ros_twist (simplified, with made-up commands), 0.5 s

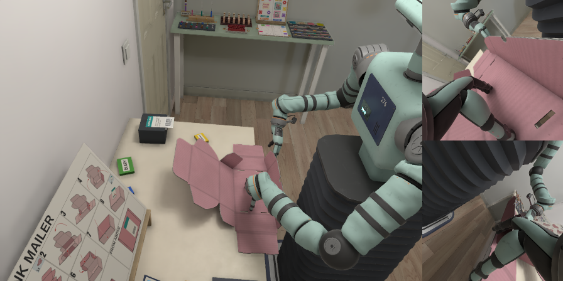R 279 -231 20, 24 6 -97, -2 100 5, 81, tips 13 -10 103, 18 87 105, 4 90 105. L 380 15 13, 7 -2 -100, -5 100 -3, 81, tips 13 10 102, 18 -89 104, 4 -89 105. Base. Camera 540 779 907, 0 -77 -64, -100 -4 6

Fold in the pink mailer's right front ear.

right_twist: {linear: {x: 0.101, y: 0.089, z: 0.021}, angular: {x: 0.00, y: 0.44, z: -0.01}}
right_gripper: {position: 0.081}
right_thumb: {thumb_x: 0.000, thumb_y: 0.000, thumb_z: 0.000}
right_index: {index_x: 0.000, index_y: 0.000, index_z: 0.000}
right_middle: {middle_x: -0.002, middle_y: -0.001, middle_z: 0.000}
left_twist: {linear: {x: 0.000, y: 0.000, z: 0.000}, angular: {x: 0.00, y: 0.00, z: 0.00}}
left_gripper: {position: 0.071}
left_thumb: {thumb_x: 0.000, thumb_y: 0.000, thumb_z: 0.000}
left_index: {index_x: 0.000, index_y: 0.000, index_z: 0.000}
left_middle: {middle_x: -0.002, middle_y: -0.003, middle_z: 0.000}
cmd_vel: {linear: {x: 0.000, y: 0.000}, angular: {z: 0.000}}
